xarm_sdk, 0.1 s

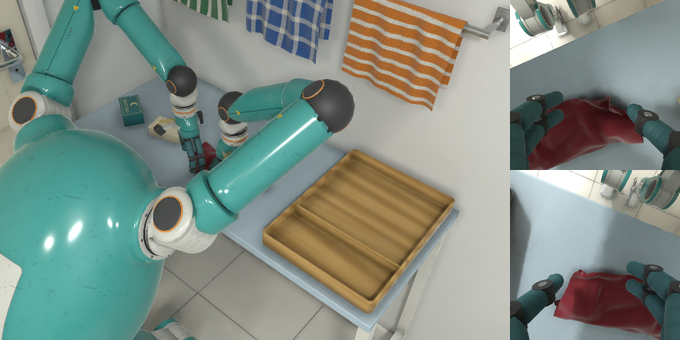R 376 -97 63, 0 1 -100, -40 92 1, 71, tips 0 -45 146, 12 43 147, -12 43 147. L 374 61 64, 1 0 -100, 42 91 0, 72, tips 0 45 145, 12 -44 147, -12 -44 147. Base. Camera -294 -730 966, 56 47 -68, 65 -76 1
right.set_servo_cartesian([375.8, -97.2, 62.6, 179.6, 0.0, -156.2])
right.set_gripper_position(480)
right.move_thumb(0.0, -44.9, 145.7)
right.move_index(11.5, 43.5, 146.9)
right.move_middle(-11.5, 43.4, 146.9)
left.set_servo_cartesian([374.1, 61.4, 64.0, -180.0, 0.6, 155.4])
left.set_gripper_position(486)
left.move_thumb(0.0, 45.4, 145.4)
left.move_index(11.5, -43.9, 146.7)
left.move_middle(-11.5, -43.9, 146.6)
base.move(0.0, 0.0, 0.0)

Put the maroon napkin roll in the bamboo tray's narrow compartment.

right.set_servo_cartesian([385.7, -96.5, 67.7, 179.6, 0.0, -146.7])
right.set_gripper_position(484)
right.move_thumb(0.0, -45.2, 145.7)
right.move_index(11.5, 43.9, 146.9)
right.move_middle(-11.5, 43.9, 146.9)
left.set_servo_cartesian([384.7, 61.3, 69.0, -180.0, 0.6, 145.9])
left.set_gripper_position(491)
left.move_thumb(0.0, 45.7, 145.4)
left.move_index(11.5, -44.4, 146.7)
left.move_middle(-11.5, -44.4, 146.6)
base.move(0.1, 0.0, 0.0)
